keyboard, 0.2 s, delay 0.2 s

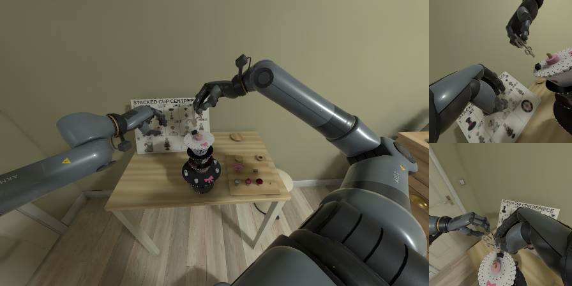R -53 207 442, -66 65 -39, -55 -5 83, 0, tips 16 40 122, 24 53 124, 6 52 124, -13 42 57. L -199 282 442, 25 82 52, -37 58 -73, 19, tips 17 -29 123, 25 -65 124, 6 -65 124, -13 -40 67. Base. Head -34 39. Camera 1305, 0 62 78, 100 0 0

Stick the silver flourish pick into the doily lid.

R> a1 f10 w1 i2 e1 j1 L> x1
